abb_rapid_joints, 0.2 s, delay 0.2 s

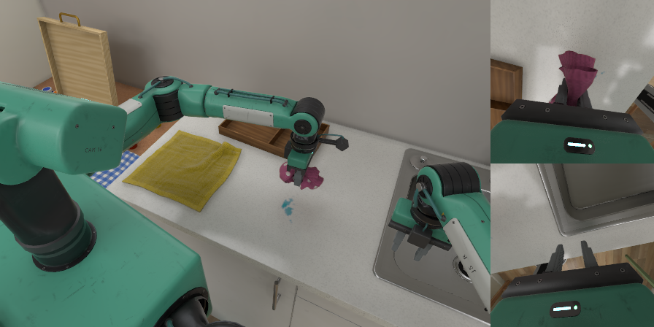R joints 94 71 -87 114 -85 97 -142, 503 -389 122, -1 0 -100, 9 -100 0, 35. L joints 89 6 -86 82 89 -93 -2, 584 -86 82, -1 -1 -100, -98 -21 1, 16. Torso joints 627. Base. Camera 14 -345 757, 56 44 -71, 59 -80 -3
T_ROB_R: MoveAbsJ [94.5,71.3,-86.5,113.8,-85.5,96.6,-142.2], vmax, fine, tool0;
T_ROB_R: g_MoveTo 35.0;
T_ROB_L: MoveAbsJ [88.8,5.9,-86.1,81.5,88.7,-93.0,-2.3], vmax, fine, tool0;
T_ROB_L: g_MoveTo 16.5;
Set_torso [627.1];
Set_base [0.0,0.0,0.0];

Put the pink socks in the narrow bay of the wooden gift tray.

T_ROB_R: MoveAbsJ [94.4,71.3,-86.6,113.8,-85.6,96.4,-142.2], vmax, fine, tool0;
T_ROB_L: MoveAbsJ [90.3,7.0,-85.9,76.0,89.7,-93.6,7.7], vmax, fine, tool0;
T_ROB_L: g_MoveTo 8.2;
Set_torso [628.1];
Set_base [-0.2,0.0,0.0];
